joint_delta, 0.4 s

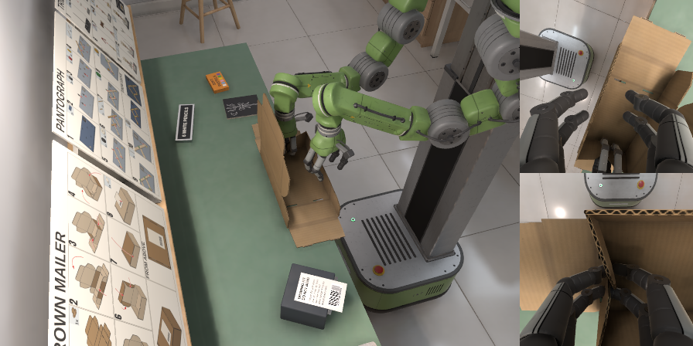R joints -13 6 13 88 129 136 52, 481 -100 814, 1 1 -100, -1 100 1, 0, tips 18 1 142, 18 15 142, -18 6 139, -18 -8 142. L joints -17 -29 77 63 118 151 -27, 414 91 914, -5 1 -100, 95 32 -4, 53, tips 18 34 146, 18 -35 147, -18 -35 147, -18 34 147. Torso joints 734. Base. Camera 823 895 1919, -17 -63 -76, -96 27 -1

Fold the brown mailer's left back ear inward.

R501506478496515477517500t500510495i500488496m500491497r500509497 L606502515496472484640499t500499500i500500500m500500500r500500500 T499 B500500500
